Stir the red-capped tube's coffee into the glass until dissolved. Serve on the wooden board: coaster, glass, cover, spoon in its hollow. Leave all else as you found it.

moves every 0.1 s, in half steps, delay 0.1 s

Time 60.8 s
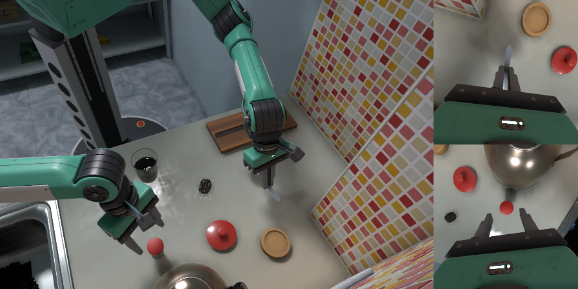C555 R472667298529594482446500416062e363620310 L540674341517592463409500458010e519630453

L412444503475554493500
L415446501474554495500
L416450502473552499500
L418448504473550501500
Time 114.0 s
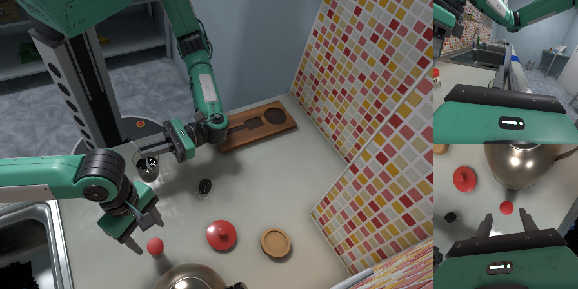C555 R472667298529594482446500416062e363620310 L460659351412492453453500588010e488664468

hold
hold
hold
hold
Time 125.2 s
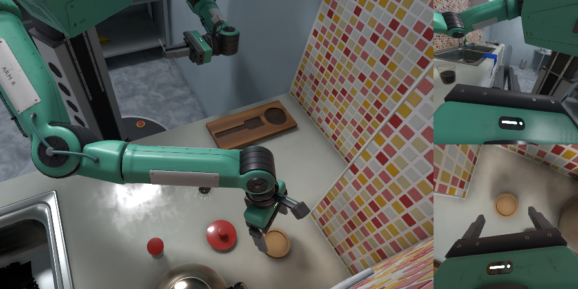C555 R543673306534592478446500416100e432626329 L469642429412492453453500588010e491661542

hold
hold
hold
hold
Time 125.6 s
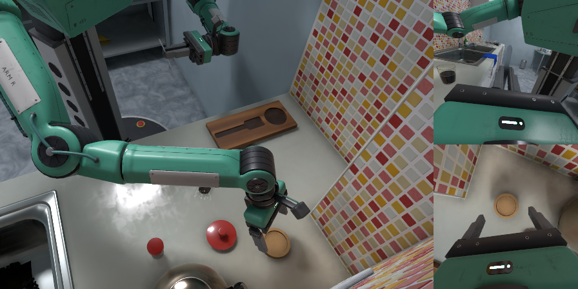C555 R543673306534592478446500416100e432626329 L469642429412492453453500588010e491661542

hold
hold
hold
hold
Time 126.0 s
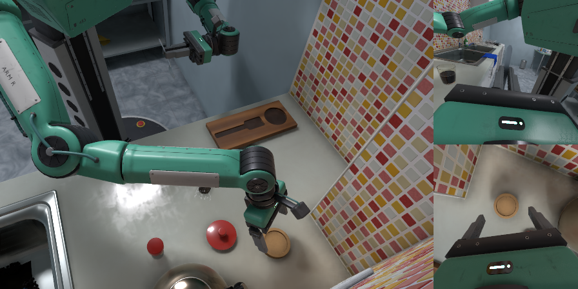C555 R543673306534592478446500416100e432626329 L469642429412492453453500588010e491661542

hold
hold
hold
hold
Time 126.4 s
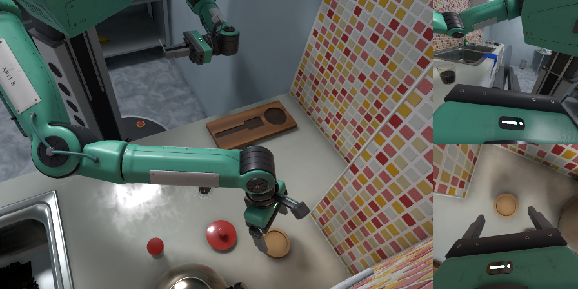C555 R543673306534592478446500416100e432626329 L469642429412492453453500588010e491661542

hold
hold
hold
hold
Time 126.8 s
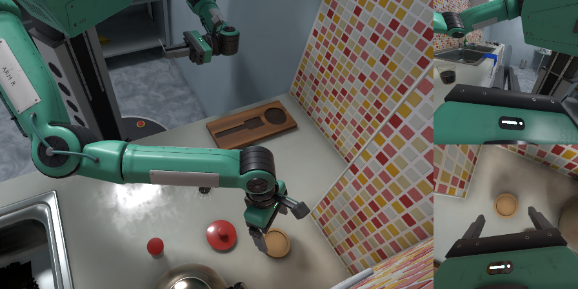C555 R543673306534592478446500416100e432626329 L469642429412492453453500588010e491661542

hold
hold
hold
hold
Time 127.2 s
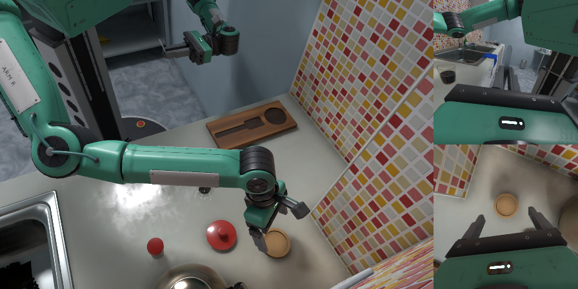C555 R543673306534592478446500416100e432626329 L469642429412492453453500588010e491661542

hold
hold
hold
R505516497
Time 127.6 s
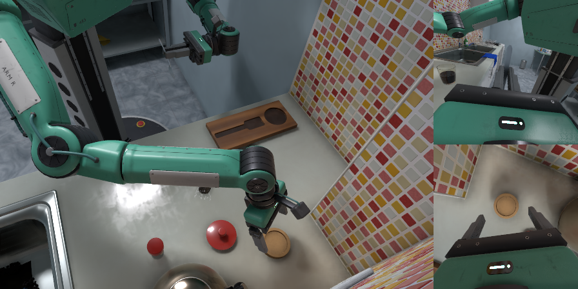C555 R543673306534592478446500416100e432626329 L469642429412492453453500588010e491661542

R512536493
R517550490e528494520
R518552488e531490521
R514540487
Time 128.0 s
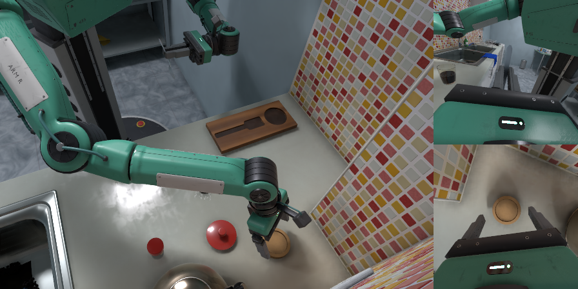C555 R547683304533592478446500416100e437625332 L469642429412492453453500588010e491661542

R508526494
R503510497
hold
hold
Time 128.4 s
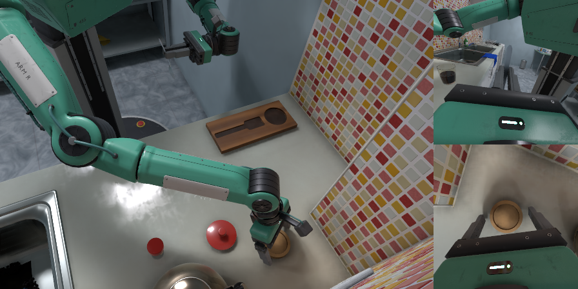C555 R549687303534592478446500416100e440625335 L469642429412492454453500588010e491661542

R498498501500500500495
hold
R498498501501500498495
hold
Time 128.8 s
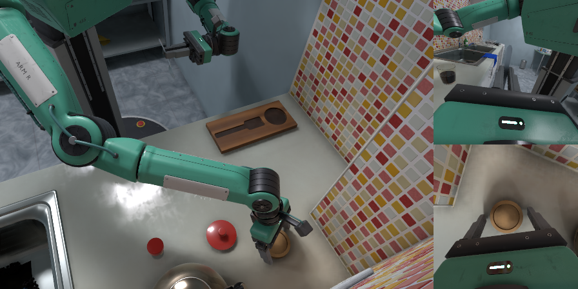C555 R549687303534592478446500416091e439625334 L469642429412492453453500588010e491661542

R496496499500500500495
R498496501
R498498501500500500495
hold
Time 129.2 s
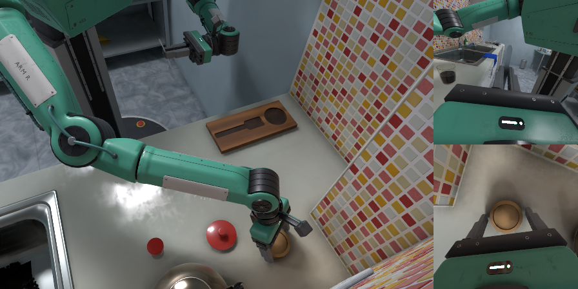C555 R549687303534592478446500416081e439625334 L469642429412492453453500588010e491661542

R498498501500500500495
hold
R498496501498500499495
hold
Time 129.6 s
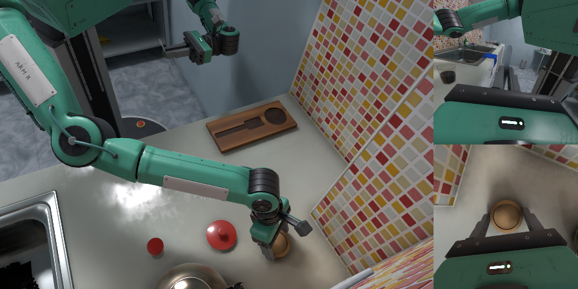C555 R549687303534591478446500416074e439625334 L469642429412492453453500588010e491661542

R498498499500500500495
hold
hold
hold
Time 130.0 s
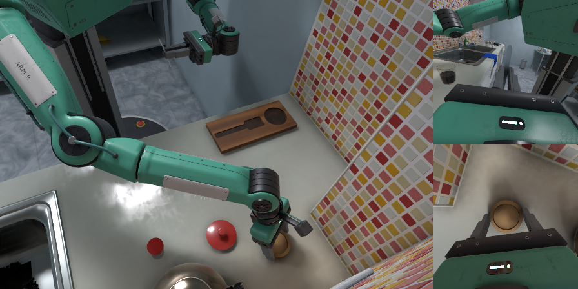C555 R549687303534592478446500416073e439625334 L469642429412492454453500588010e491661542

R497478503
R499460512
R501458540500494500500
R503468571500486500500
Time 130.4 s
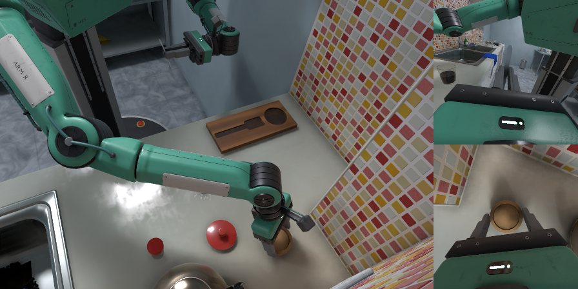C555 R549681306534591479448500415073e438624333 L469642428412492453453500588010e491661542

R505480593500484500500
R508486604500482500500
R509490608502482501500e509518521
R508492606502482501500e512518524
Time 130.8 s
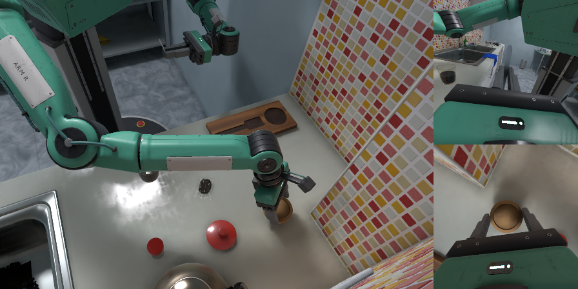C555 R551678328537591483459500409073e438627334 L469642429412492454453500588010e491661542

R507494608500480500500e514514525
R507492608500480500500e518510526
R508490606500482500500e521510529
R508490606500482500500e524508532
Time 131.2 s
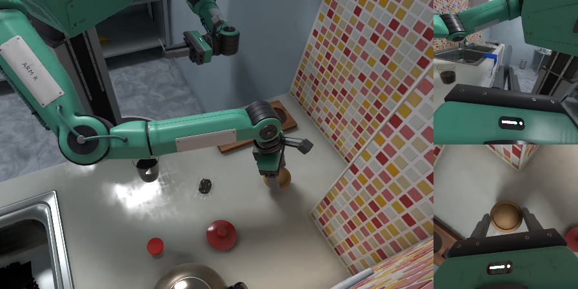C555 R554677351539591488472499404073e441629339 L469642429412492454453500588010e491661542

R508492606500482500500e524506534
R508492606502480501500e527504537
R507492608502480501500
R507492604501482498500
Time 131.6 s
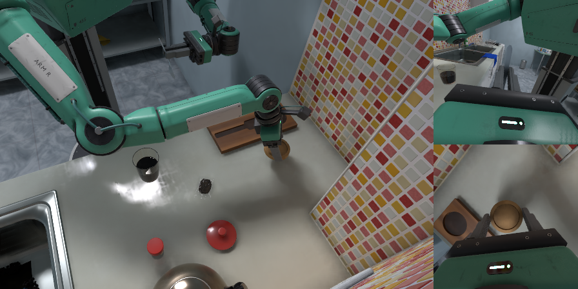C555 R556675374540592494486500401073e446630347 L469642429412492454453500588010e491661542

R506492597501484498500
R505492587502484501500e532482526
R503494565502488501500e526480518
R501494540500492500500
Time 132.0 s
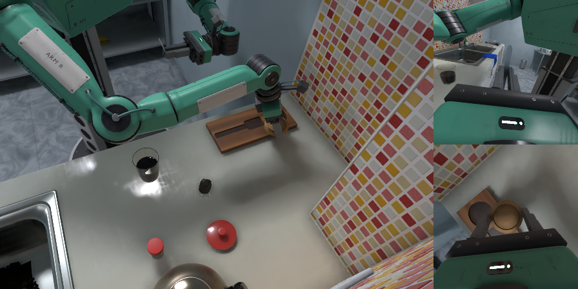C555 R558674393540592499497500400073e452628352 L469642429412492454453500588010e491661542

R499496520
hold
hold
L498498499
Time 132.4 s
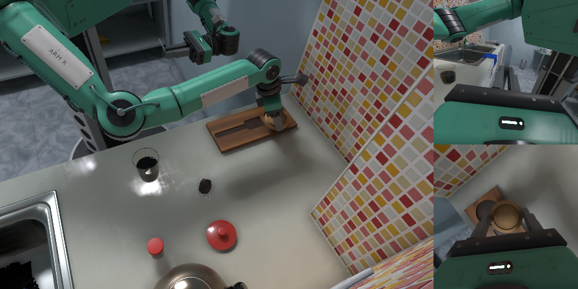C555 R558674395540592500499500400073e453628353 L469642429412492454453500588010e491661542

hold
hold
hold
hold
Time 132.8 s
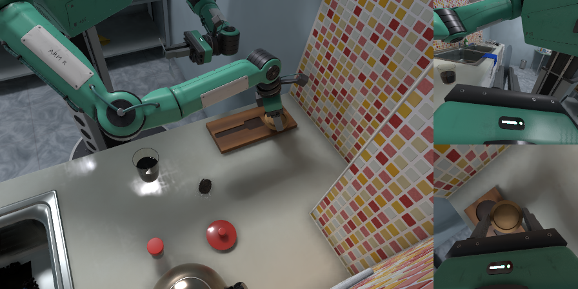C555 R558674395540592500499500400073e453628353 L469642429412492453453500588010e491661542

hold
R501506517
R507514535
R509520548
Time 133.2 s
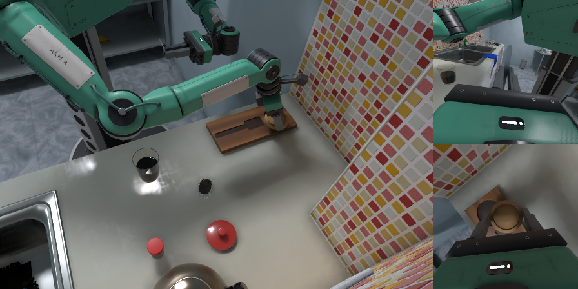C555 R559676399540592500499500400073e455628356 L469642429412492453453500588010e491661542

R511520551
R509520544
R506518531
R501516517
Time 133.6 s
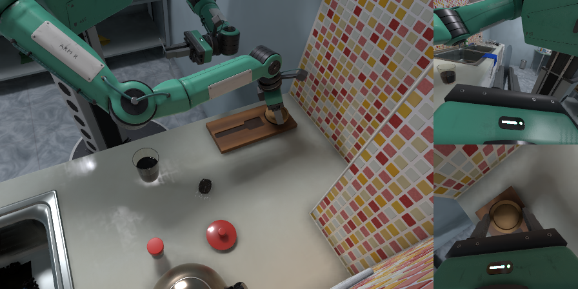C555 R562681408540592499499500400073e458629364 L469642429412492454453500588010e491661542

R498516508
R498516501
R498514499
hold
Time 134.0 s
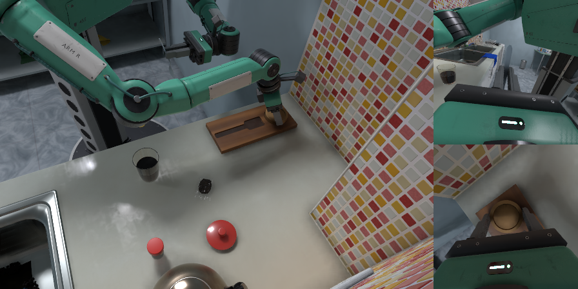C555 R562685409540592500499500400073e458630365 L469642429412492454453500588010e491661542

R496500499
hold
hold
hold
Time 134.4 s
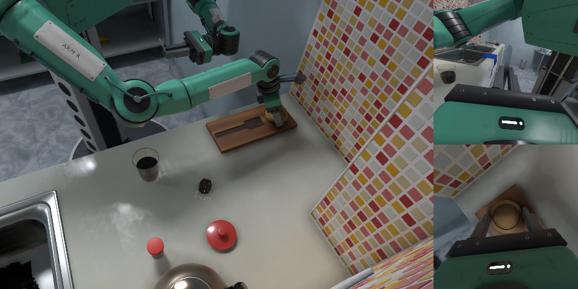C555 R562685409540592500499500400073e458630365 L469642429412492453453500588010e491661542

hold
R498498499500500500526
hold
hold
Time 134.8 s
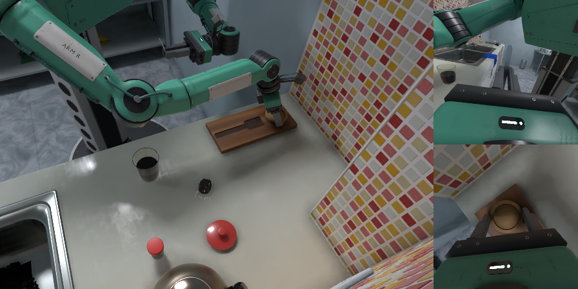C555 R562685409540592500499500400073e458630365 L469642429412492453453500588010e491661542

hold
hold
hold
hold
